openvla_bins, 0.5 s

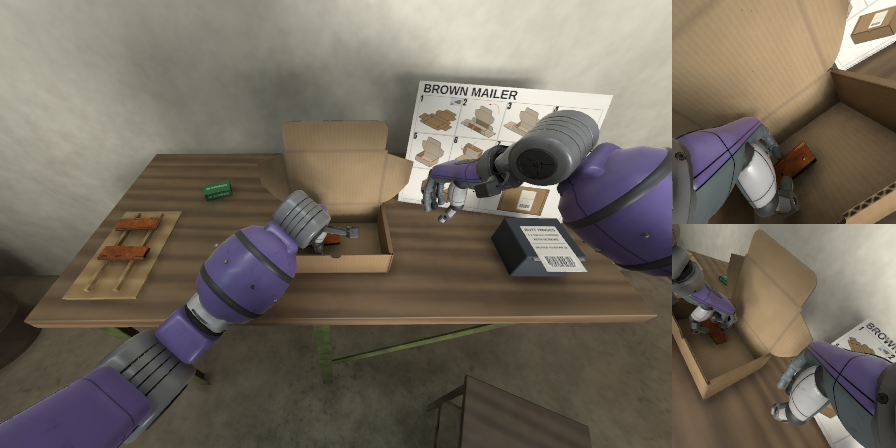R 199 -26 518, 0 67 74, -43 -67 60, 21, tips 15 29 125, 21 65 126, 4 64 125, -13 65 121. L -39 38 621, 0 64 77, 0 77 -64, 17, tips 17 -25 107, 17 -70 108, 6 -45 65, -10 -42 57. Base. Head 0 48. Camera 1306, 0 -67 -74

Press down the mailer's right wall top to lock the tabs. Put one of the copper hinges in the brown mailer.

128 128 128 128 128 128 54 128 128 128 128 128 128 128 128 128 128 128 128 128 136 137 128 128 128 50 128 135 130 127 120 130 128 128 128 128 128 128 128 128 128 128 128
